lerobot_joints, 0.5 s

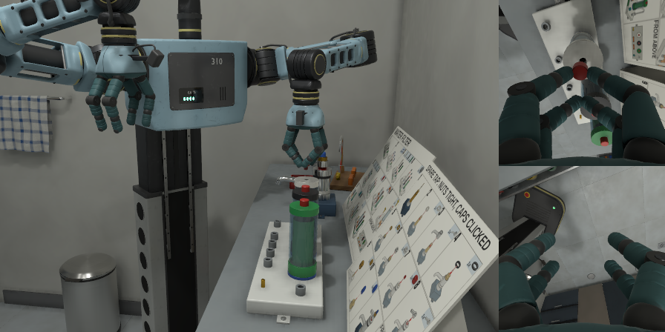R joints 131 79 -105 125 111 -106 111, 352 -304 350, -1 0 -100, 45 -89 0, 56, tips 19 -36 131, 19 36 131, -19 36 131, -19 -36 131. L joints 104 39 -102 117 -82 83 106, 397 103 228, 0 1 -100, 87 50 1, 12, tips 19 12 131, 19 -16 131, -19 -6 128, -19 7 128. Torso joints 786. Base. Camera 1124 -583 464, -79 57 -24, 59 81 0
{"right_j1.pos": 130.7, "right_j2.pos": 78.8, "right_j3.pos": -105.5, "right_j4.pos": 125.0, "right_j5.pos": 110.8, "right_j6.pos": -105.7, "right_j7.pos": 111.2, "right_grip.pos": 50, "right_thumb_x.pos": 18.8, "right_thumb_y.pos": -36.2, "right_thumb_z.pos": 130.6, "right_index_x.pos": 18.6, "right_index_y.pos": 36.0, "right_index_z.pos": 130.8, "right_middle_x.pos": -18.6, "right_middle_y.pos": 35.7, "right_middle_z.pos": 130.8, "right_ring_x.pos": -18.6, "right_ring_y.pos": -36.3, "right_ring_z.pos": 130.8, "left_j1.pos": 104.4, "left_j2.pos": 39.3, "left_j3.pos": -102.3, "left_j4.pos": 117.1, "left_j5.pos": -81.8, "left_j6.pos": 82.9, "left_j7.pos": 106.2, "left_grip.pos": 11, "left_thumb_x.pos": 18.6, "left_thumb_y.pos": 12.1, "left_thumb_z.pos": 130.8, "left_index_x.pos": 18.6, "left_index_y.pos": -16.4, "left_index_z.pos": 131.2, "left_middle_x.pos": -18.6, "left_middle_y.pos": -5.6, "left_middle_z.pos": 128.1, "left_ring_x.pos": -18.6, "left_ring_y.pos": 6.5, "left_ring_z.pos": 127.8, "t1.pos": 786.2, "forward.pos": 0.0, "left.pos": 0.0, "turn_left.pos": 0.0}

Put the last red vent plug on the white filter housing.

{"right_j1.pos": 130.7, "right_j2.pos": 78.8, "right_j3.pos": -105.5, "right_j4.pos": 125.0, "right_j5.pos": 110.8, "right_j6.pos": -105.7, "right_j7.pos": 111.2, "right_grip.pos": 51, "right_thumb_x.pos": 18.8, "right_thumb_y.pos": -36.4, "right_thumb_z.pos": 130.6, "right_index_x.pos": 18.6, "right_index_y.pos": 36.8, "right_index_z.pos": 130.8, "right_middle_x.pos": -18.6, "right_middle_y.pos": 36.0, "right_middle_z.pos": 130.8, "right_ring_x.pos": -18.6, "right_ring_y.pos": -36.9, "right_ring_z.pos": 130.8, "left_j1.pos": 103.8, "left_j2.pos": 38.1, "left_j3.pos": -102.5, "left_j4.pos": 116.1, "left_j5.pos": -82.2, "left_j6.pos": 82.1, "left_j7.pos": 106.7, "left_grip.pos": 0, "left_thumb_x.pos": 18.6, "left_thumb_y.pos": 3.0, "left_thumb_z.pos": 127.2, "left_index_x.pos": 18.6, "left_index_y.pos": 0.1, "left_index_z.pos": 124.5, "left_middle_x.pos": -18.6, "left_middle_y.pos": 1.2, "left_middle_z.pos": 124.7, "left_ring_x.pos": -18.6, "left_ring_y.pos": -0.4, "left_ring_z.pos": 124.5, "t1.pos": 786.2, "forward.pos": -0.1, "left.pos": -0.1, "turn_left.pos": 0.0}
